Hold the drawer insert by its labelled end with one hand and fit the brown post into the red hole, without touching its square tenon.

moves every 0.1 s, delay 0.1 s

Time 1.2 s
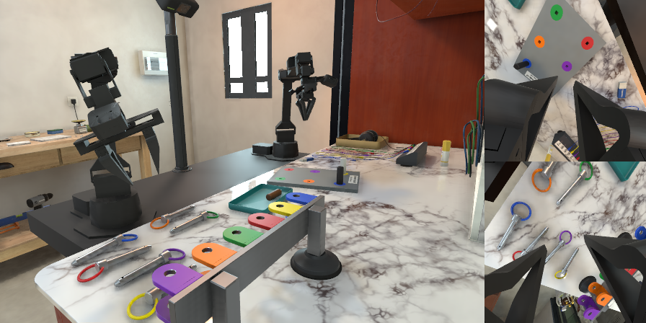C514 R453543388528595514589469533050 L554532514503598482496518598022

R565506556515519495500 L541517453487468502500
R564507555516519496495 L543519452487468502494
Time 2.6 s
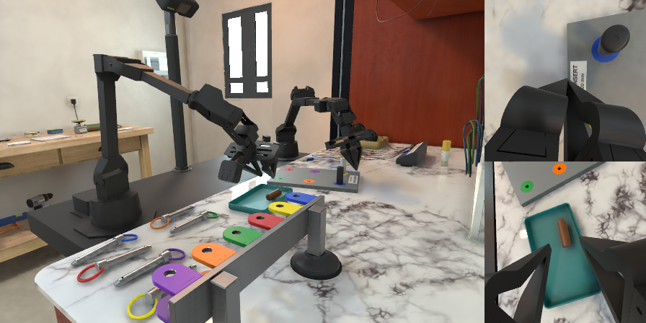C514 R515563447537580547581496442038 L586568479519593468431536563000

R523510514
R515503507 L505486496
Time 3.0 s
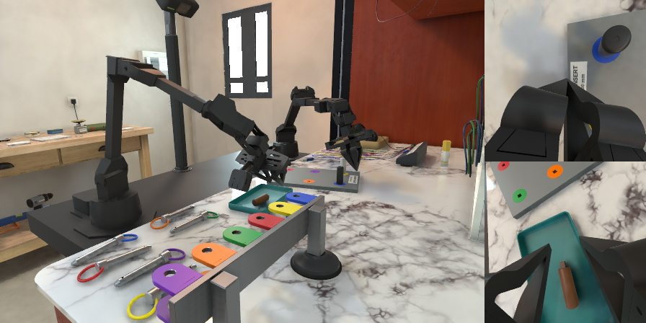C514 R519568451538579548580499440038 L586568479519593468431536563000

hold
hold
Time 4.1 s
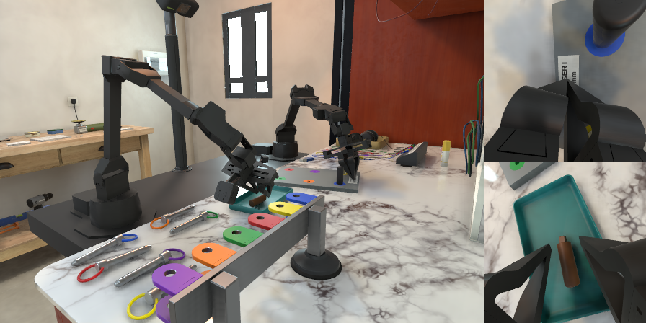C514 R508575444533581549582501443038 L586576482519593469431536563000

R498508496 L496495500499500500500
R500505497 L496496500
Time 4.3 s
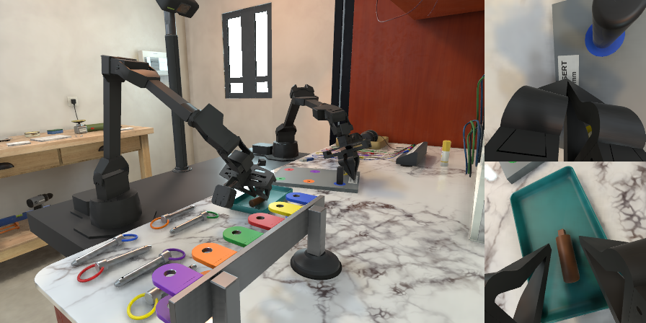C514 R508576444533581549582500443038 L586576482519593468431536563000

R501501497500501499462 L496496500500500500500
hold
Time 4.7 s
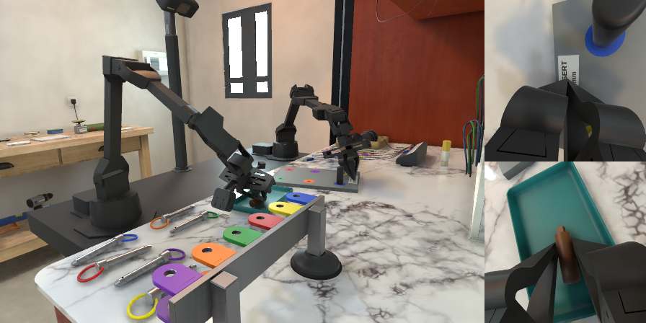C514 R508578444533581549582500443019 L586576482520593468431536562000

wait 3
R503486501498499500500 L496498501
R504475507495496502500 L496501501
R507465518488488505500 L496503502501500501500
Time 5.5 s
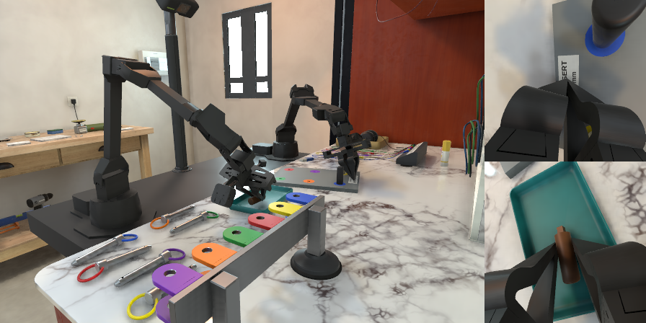C514 R507574446525585546585503447019 L586576482520593468431536562000

R518458544473471506500 L495509503
R519462545471471505500
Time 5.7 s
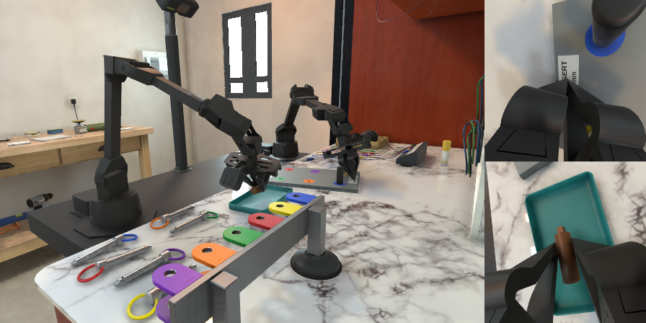C514 R508570450517590540590502456019 L586576482520593468431536562000

R520469546471472504500
R521474548470472502500
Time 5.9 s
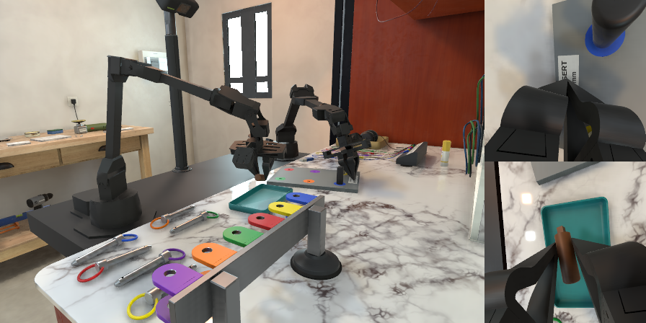C514 R510565457509596528595500470019 L586576482520593468431536562000

R522478549470472500500
R522480551470472498500
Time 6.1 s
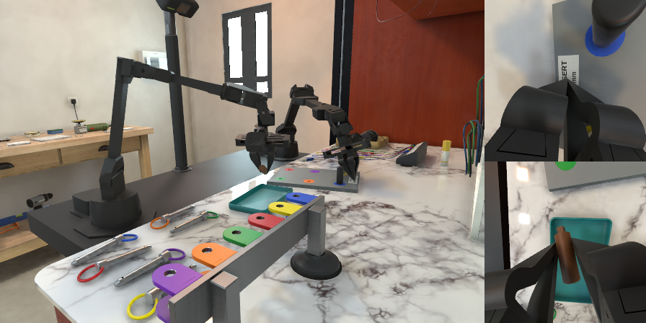C514 R513561467502600510599499489019 L586576482520593468431536562000

R522481552471473496500
R522482553472473494500
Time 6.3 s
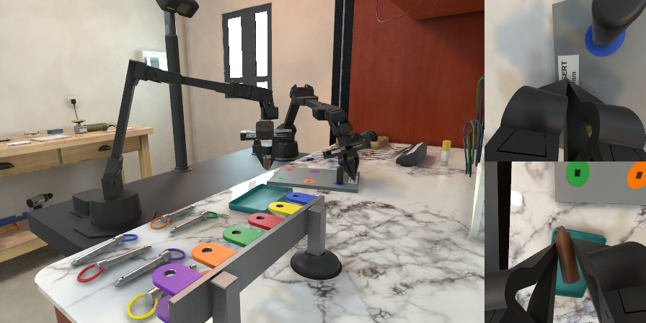C514 R516560474502600494600498505019 L586576482520593468431536562000

R523483553472473492500
R524484554472473489500
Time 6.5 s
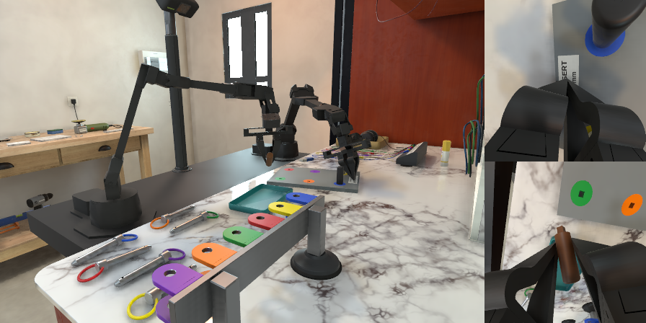C514 R518558483506598479598498520019 L586576482520593468431536562000

R526485554473472487500
R527486554474472485500
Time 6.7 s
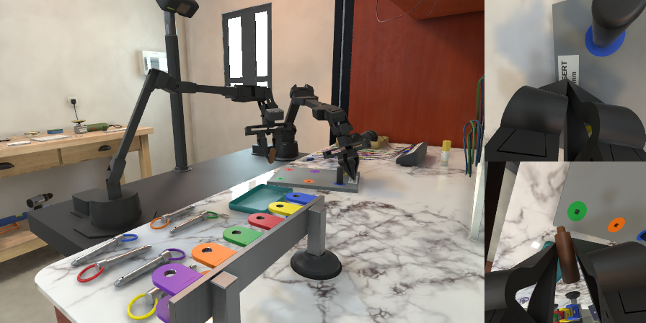C514 R522558491515593467594497535019 L586576482520593468431536562000

R528487553475472484500
R529489552476473482500
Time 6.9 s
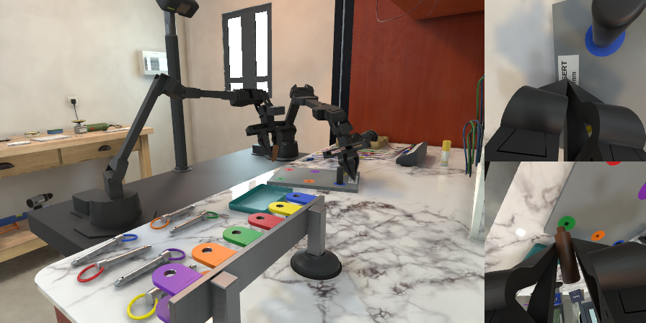C514 R524557497524588459589497546019 L586576482520593468431536562000

R530491551478473480500
R530495548482475481500
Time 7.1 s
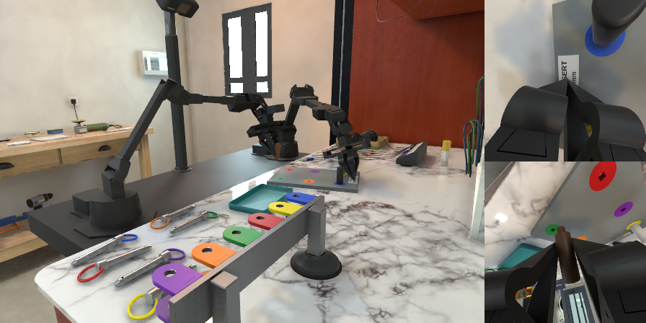C514 R529558507541577451579498562019 L586576482520593468431536562000

R528499542485479483500
R525504530491486487500
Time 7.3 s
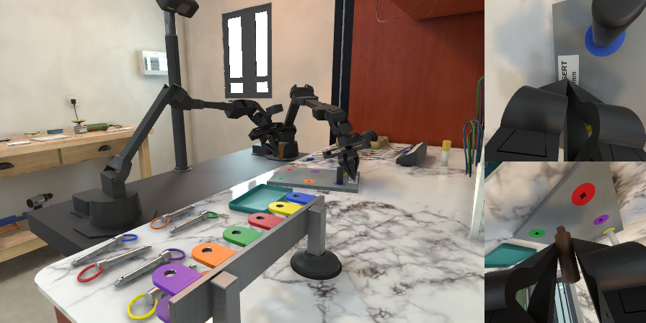C514 R532559514554568451569498572019 L586576482520593468431536562000

R521506519
R515502510
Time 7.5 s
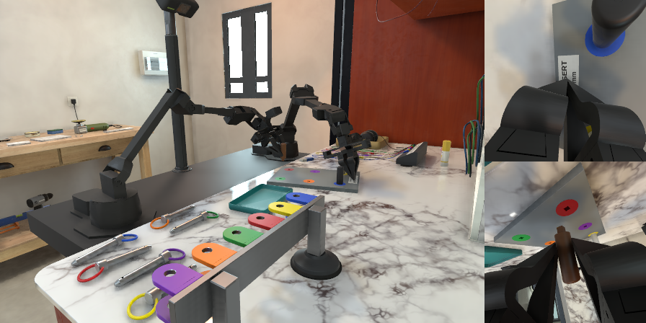C514 R535562519561562451563498578019 L586576482520593468431536562000

hold
hold
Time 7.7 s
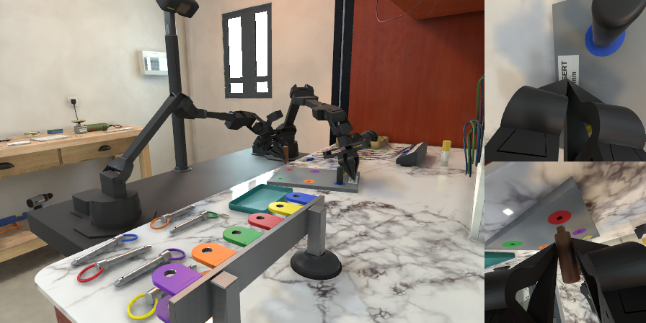C514 R537565521563561452562499579019 L586576482520593468431536562000

hold
hold
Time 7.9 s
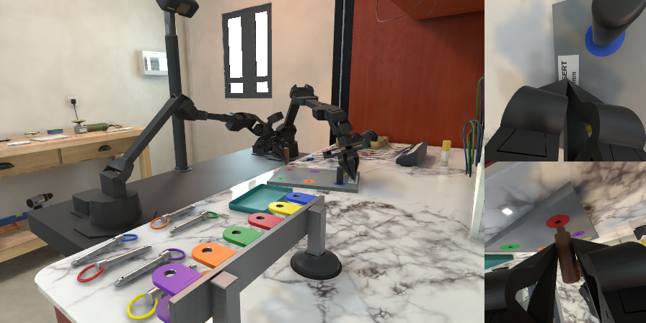C514 R537565521563561452562499579019 L586576482520593468431536562000

R506487498500498497500
R508489495498497498500
R508490491496496499500
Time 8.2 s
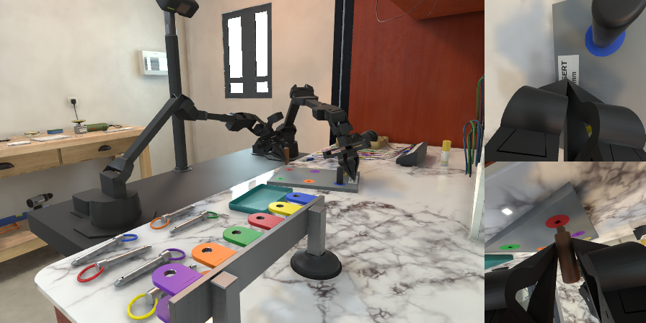C514 R538565521564561452561498579019 L586576482520593468431536562000

R508491488495496500500
R507490488
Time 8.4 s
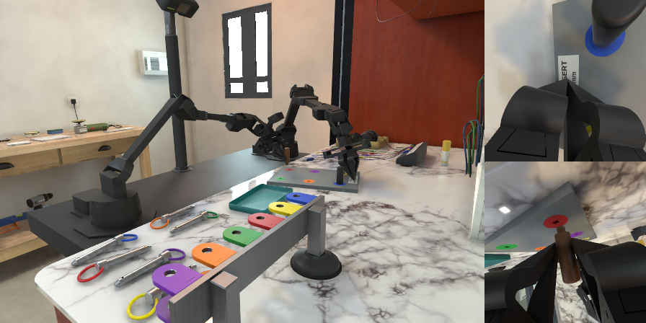C514 R538566520564560452559501581019 L586576482520593468431536562000

R506487491498498498500
R504484494
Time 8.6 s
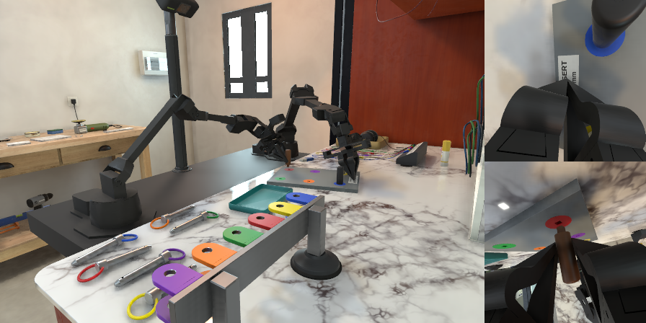C514 R539567519564559451558504581019 L586576482520593468431536562000

hold
hold
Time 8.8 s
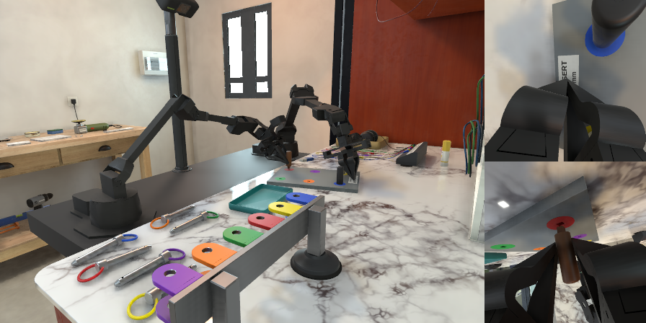C514 R539568518564559451557505582019 L586576482520593468431536562000

hold
hold
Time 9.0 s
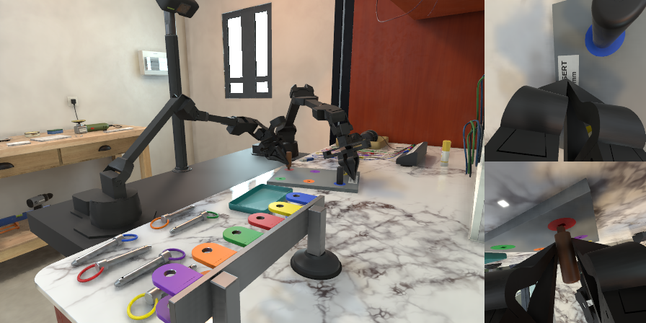C514 R539568518564559451557506582019 L586576482520593468431536562000

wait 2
R503480500503500496500
R504482501
R504485501
R503489500
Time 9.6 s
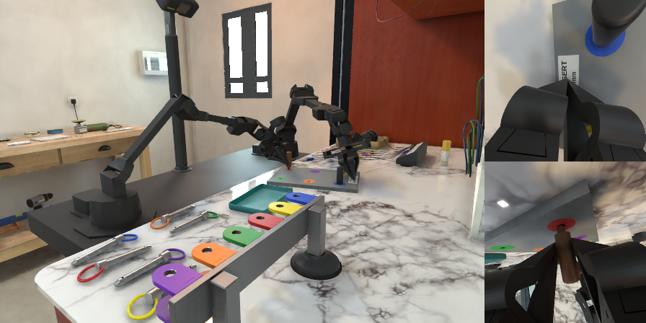C514 R539568518565559451557505582019 L586576482520593468431536562000

R503492500502500498500
R503494500
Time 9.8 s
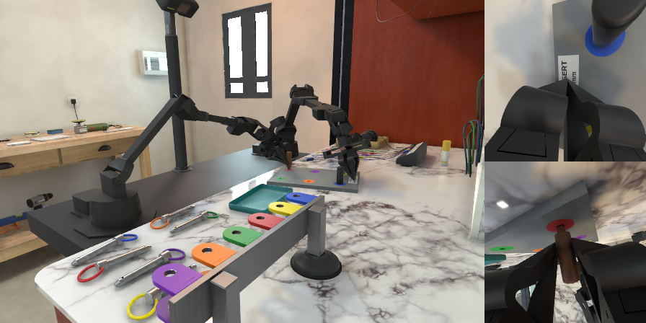C514 R540569518565559452557504582019 L586576482520593468431536562000

hold
R502493500
hold
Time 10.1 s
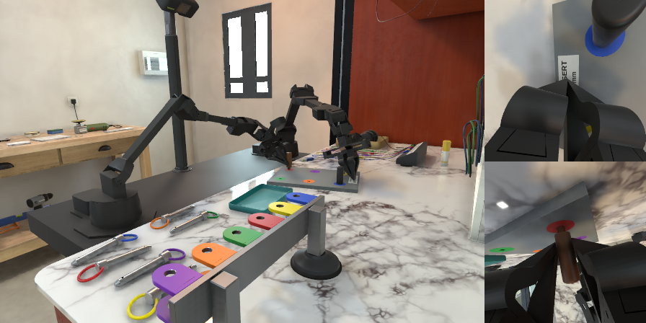C514 R540569518565559452557504582019 L586576482520593468431536562000

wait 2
R502496500500500499500
R502501500
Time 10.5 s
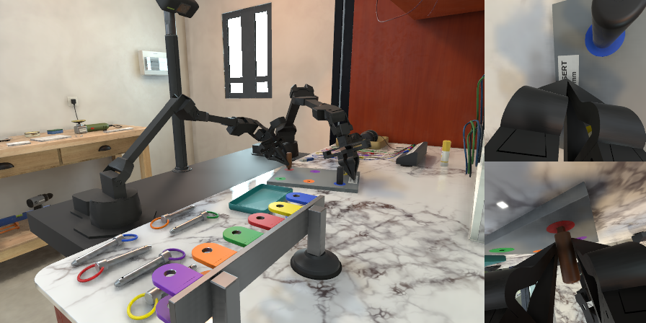C514 R540569518565559452557504582019 L586576482520593468431536562000

R502505500500500500500
R502508500
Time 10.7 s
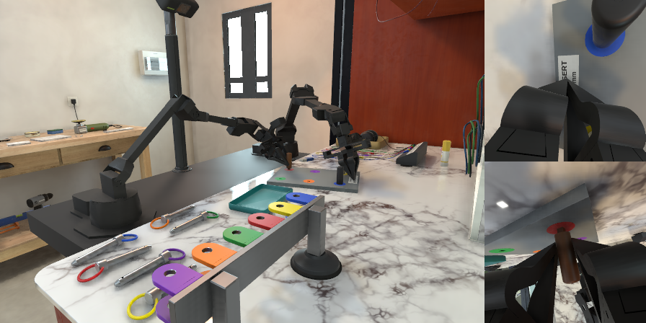C514 R540570518565559452557505582019 L586576482520593468431536562000

R502512501
R502514501500501501500
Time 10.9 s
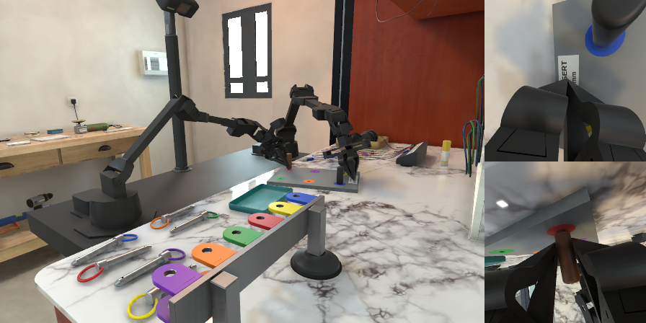C514 R540570518565558451557505582019 L586576482520593468431536562000

R502514501
R502511501
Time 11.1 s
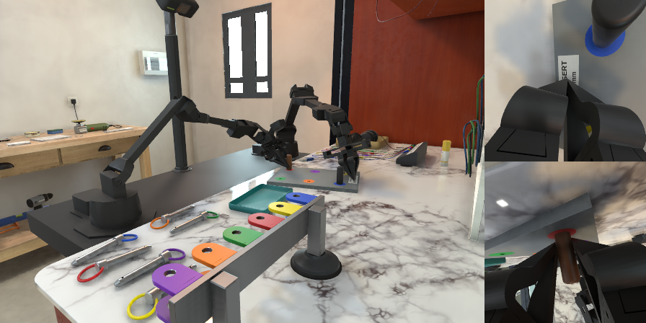C514 R540571518565558451557506582019 L586576482520593468431536562000

hold
L495509503503500501500
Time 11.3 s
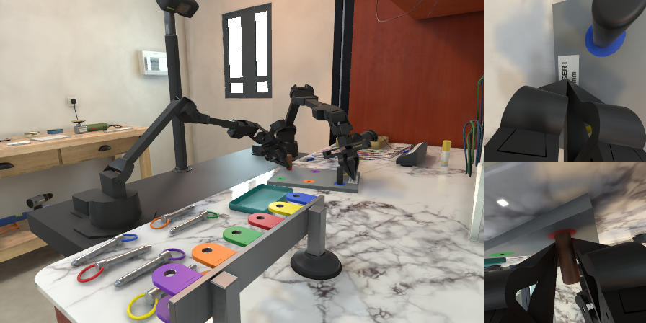C514 R540571519565558450558506582019 L586576481520593468431536562000

R501510501
hold
R501509501502500501519
R502504501
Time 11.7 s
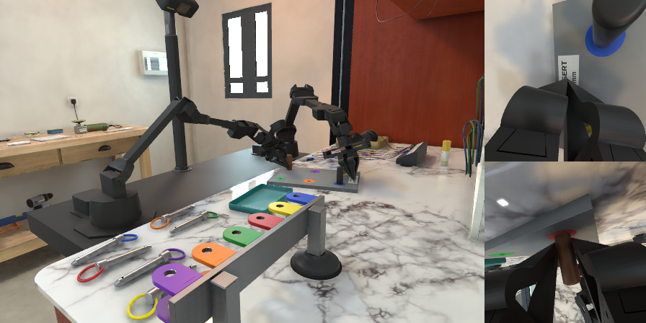C514 R540572519565558450558506582019 L586576481520593468431536562000

R503495501502500499500
R502488502502500499500
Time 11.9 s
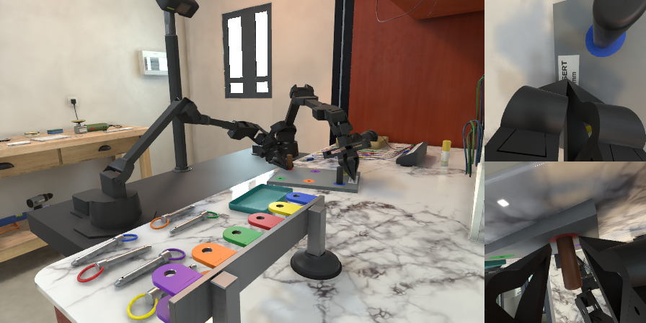C514 R540573519565558451557506582038 L586576482520593468431536562000

R502482502502500498500 L496507503502500501500
R500473503 L499496501500500500500
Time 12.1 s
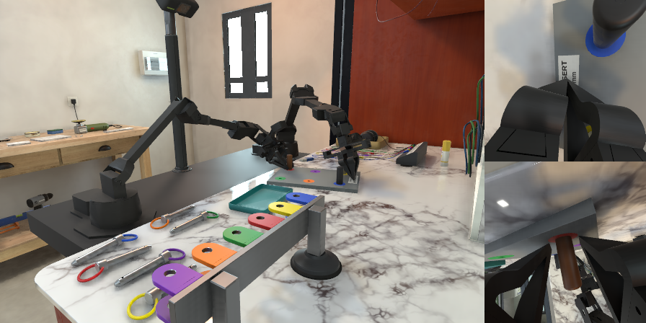C514 R540573519564558451557506582038 L586576482520593468431536562000

R497463504 L502484498497500500500
R490447508 L503473498
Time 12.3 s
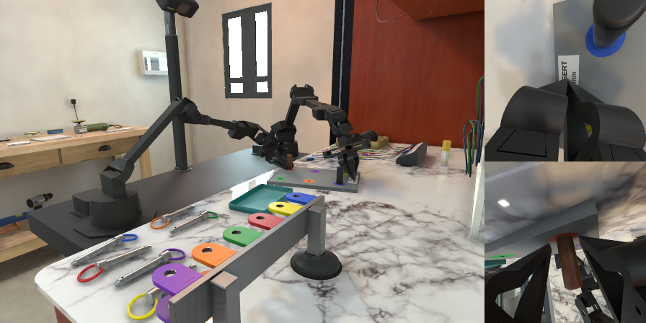C514 R540572518563559450558508581038 L586576481520593468431536562000

R482430513 L503461499496500500500
R475418518 L503446502
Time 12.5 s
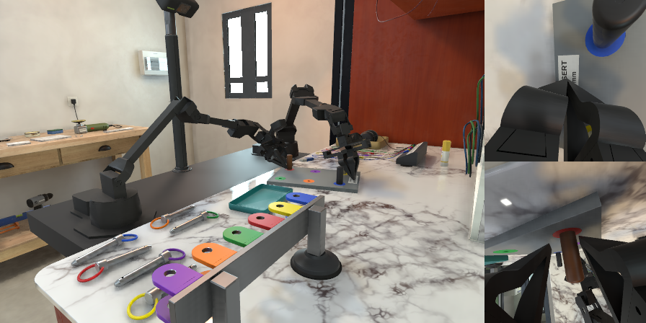C514 R538568518563559449558509581038 L585576482519593470431535563000

R471418521 L505430503
R470427519 L506418506
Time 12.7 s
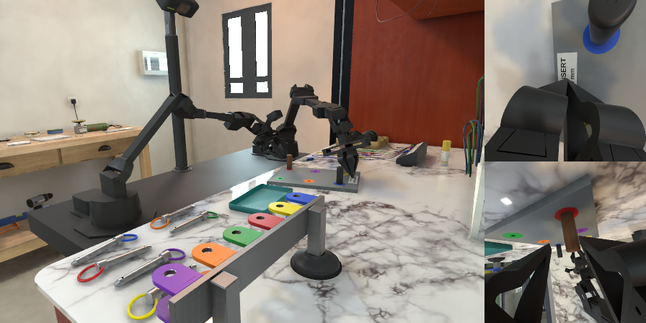C514 R533558521563558449558508581038 L585571483519594471431534564000

R473437514 L508415510
R481451509 L509421512
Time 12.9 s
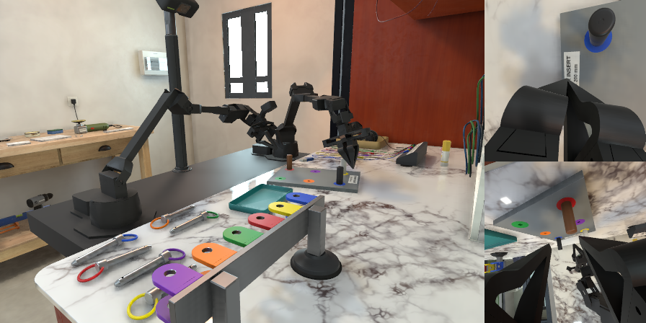C514 R529552523564558449558508581038 L585563485519594470431534564000

L510430513
R495471502504500496500 L509444510
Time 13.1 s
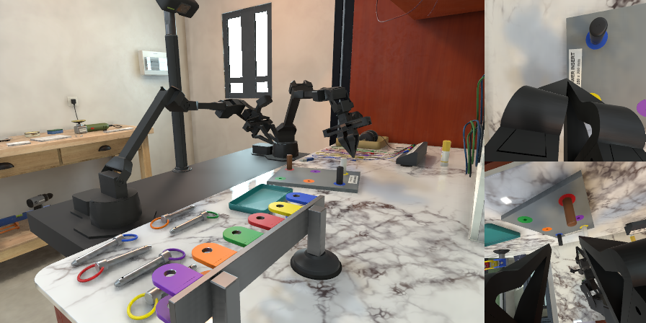C514 R527549524564558450558508581038 L586557486519594470431534563000

hold
hold
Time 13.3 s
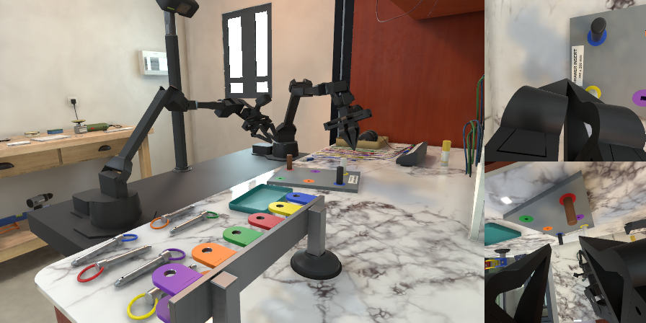C514 R526549524564558449558508581038 L587552488519593470430534563000

hold
hold
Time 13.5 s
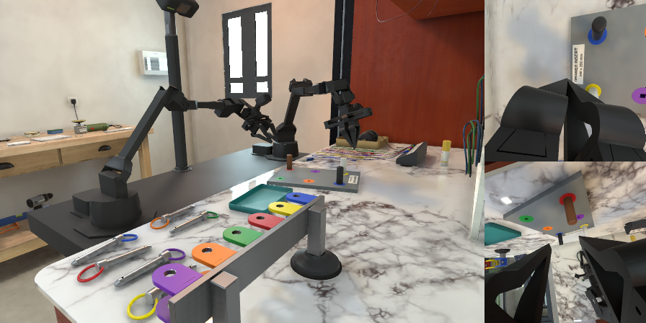C514 R526548524564558449558507581038 L587552488519594470430534563000

hold
hold
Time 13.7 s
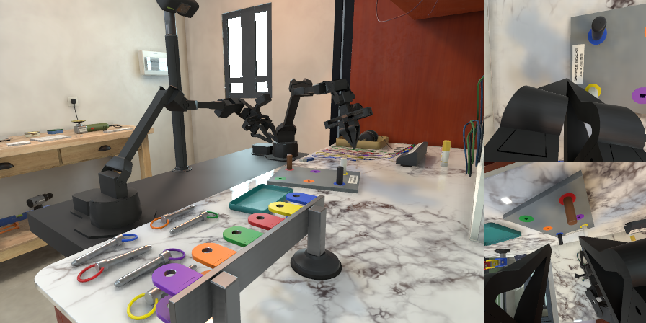C514 R526548524564558449558507581038 L587552488519594470430534563000

hold
hold
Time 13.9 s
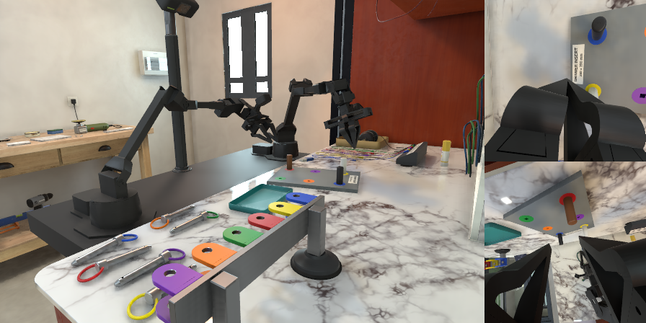C514 R526548524564558449558507581038 L587552488519594470430534563000

hold
hold
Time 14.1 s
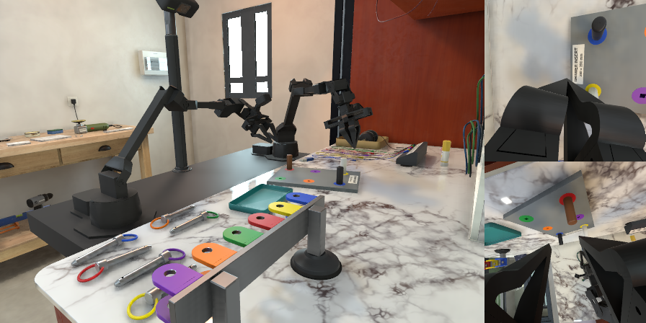C514 R526548524564558449558507581038 L587552488519594470430534563000

hold
hold
hold
hold
hold
hold
hold
hold
hold
L502471499
hold
hold
hold
hold
hold
hold
hold
hold
hold
hold
hold
hold
hold
hold
hold
hold
hold
hold
hold
hold
hold
hold
hold
hold
hold
hold
hold
hold
hold
hold
hold
hold
hold
hold
hold
hold
hold
hold
hold
hold
hold
hold
hold
R499477500
L502473499
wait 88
done
